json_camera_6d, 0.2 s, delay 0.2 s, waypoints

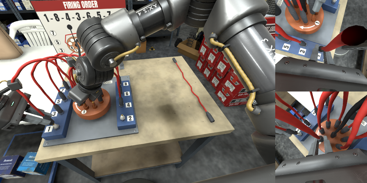R -212 26 476, -50 39 77, 44 -65 62, 18. L -323 97 440, 53 46 71, 24 72 -65, 17. Base. Head -10 48. Camera 512, 0 -67 -74
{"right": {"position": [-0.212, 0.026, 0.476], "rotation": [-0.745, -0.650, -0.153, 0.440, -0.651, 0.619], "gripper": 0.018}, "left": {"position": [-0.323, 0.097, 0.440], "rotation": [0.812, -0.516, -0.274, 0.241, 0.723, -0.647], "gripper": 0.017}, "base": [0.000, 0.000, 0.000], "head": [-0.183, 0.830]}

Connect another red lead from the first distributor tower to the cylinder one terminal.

{"right": {"position": [-0.211, 0.045, 0.497], "rotation": [-0.745, -0.650, -0.154, 0.440, -0.651, 0.619], "gripper": 0.000}, "left": {"position": [-0.322, 0.116, 0.460], "rotation": [0.816, -0.512, -0.270, 0.240, 0.724, -0.647], "gripper": 0.000}, "base": [0.000, 0.000, -0.001], "head": [-0.182, 0.829]}
